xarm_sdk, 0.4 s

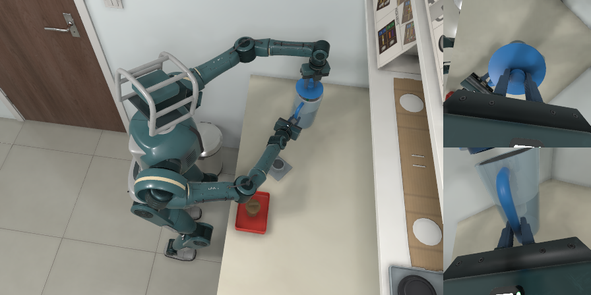R 547 298 115, 42 86 -31, 90 -44 -1, 16. L 587 384 254, 0 0 -100, 97 26 0, 30. Base. Camera 316 -729 1548, -5 50 -86, 99 10 0
right.set_servo_cartesian([546.7, 298.5, 114.5, -178.1, -72.0, 62.0])
right.set_gripper_position(121)
left.set_servo_cartesian([586.9, 384.0, 253.5, -179.8, -0.2, 105.2])
left.set_gripper_position(234)
base.move(0.0, 0.0, 0.0)

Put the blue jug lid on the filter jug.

right.set_servo_cartesian([547.9, 298.4, 114.2, -178.0, -72.0, 61.5])
right.set_gripper_position(0)
left.set_servo_cartesian([591.3, 379.1, 252.8, -180.0, -0.1, 105.2])
left.set_gripper_position(0)
base.move(0.0, -0.1, 0.0)
